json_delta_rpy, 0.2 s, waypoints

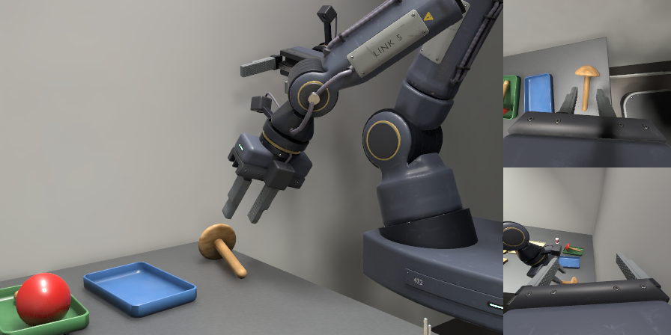R 262 -335 291, 98 -6 -20, -1 -97 22, 110. L 388 -254 91, 16 -50 -85, -94 17 -28, 36. Camera 953 441 307, -63 -76 -16, -77 64 0

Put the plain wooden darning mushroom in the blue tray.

{"right": {"position": {"x": 0.3, "y": -0.1, "z": -0.1}}, "left": {"position": {"x": 7.8, "y": -7.8, "z": -30.0}, "rotation": {"roll": -0.3, "pitch": 0.0, "yaw": 0.0}}}
